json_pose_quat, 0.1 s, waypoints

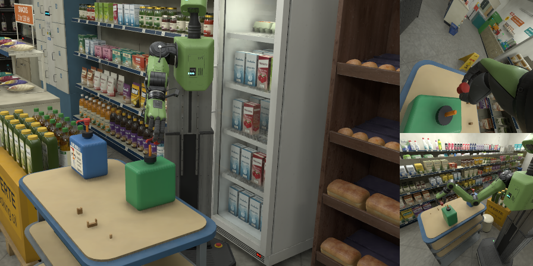R 649 -219 293, 5 -17 -98, 100 5 4, 23, tips 15 27 124, 24 66 126, 6 64 125, -10 43 55. Base. Camera 2247 -310 801, -94 15 -29, 15 99 2
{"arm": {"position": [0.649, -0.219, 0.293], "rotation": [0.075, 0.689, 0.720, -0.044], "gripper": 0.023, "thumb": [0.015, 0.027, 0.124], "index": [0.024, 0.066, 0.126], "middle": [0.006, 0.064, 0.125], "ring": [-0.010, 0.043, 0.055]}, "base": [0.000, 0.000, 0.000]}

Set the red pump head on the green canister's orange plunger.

{"arm": {"position": [0.629, -0.231, 0.298], "rotation": [0.074, 0.702, 0.707, -0.051], "gripper": 0.009, "thumb": [0.018, 0.054, 0.115], "index": [0.021, 0.050, 0.121], "middle": [0.006, 0.052, 0.120]}, "base": [0.000, 0.000, -0.001]}
